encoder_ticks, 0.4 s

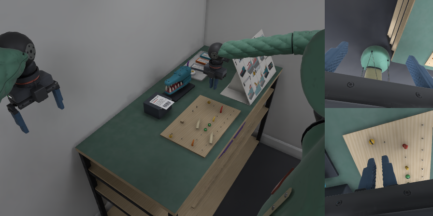R joints 61 82 -79 92 85 -72 -78, 652 -733 141, 0 0 -100, -100 4 0, 13. L joints 101 38 -88 100 100 -97 63, 782 115 499, 0 0 -100, 0 -100 0, 110. Torso joints 770. Base. Camera 153 374 1007, 46 -60 -65, -81 -58 -4
2738,2985,1152,3092,3015,1234,1161,13,3194,2476,1050,3183,3181,945,2763,110,770,0,0,2048

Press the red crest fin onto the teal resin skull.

2673,3023,1125,3173,2988,1317,1208,13,3194,2475,1050,3181,3181,944,2763,110,769,0,0,2048
